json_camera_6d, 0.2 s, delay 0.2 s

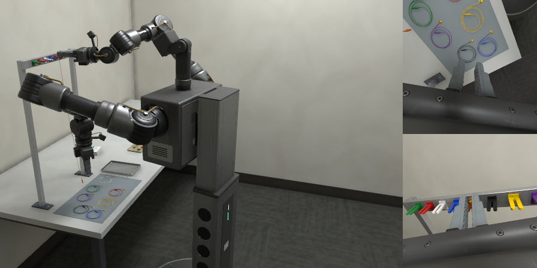R -601 -345 1598, -100 -4 4, 5 -36 93, 9. L -493 158 1620, 0 93 37, 49 32 -81, 18. Base. Camera 1659, 2 -93 -37
{"right": {"position": [-0.601, -0.345, 1.598], "rotation": [0.023, -0.932, -0.362, 0.055, -0.360, 0.931], "gripper": 0.009}, "left": {"position": [-0.493, 0.158, 1.620], "rotation": [0.872, -0.184, 0.454, 0.490, 0.324, -0.810], "gripper": 0.018}, "base": [0.000, 0.000, 0.000]}

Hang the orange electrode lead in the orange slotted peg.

{"right": {"position": [-0.602, -0.345, 1.599], "rotation": [0.023, -0.932, -0.361, 0.056, -0.360, 0.931], "gripper": 0.007}, "left": {"position": [-0.484, 0.237, 1.645], "rotation": [0.999, 0.033, -0.015, -0.026, 0.364, -0.931], "gripper": 0.018}, "base": [0.000, 0.000, 0.000]}
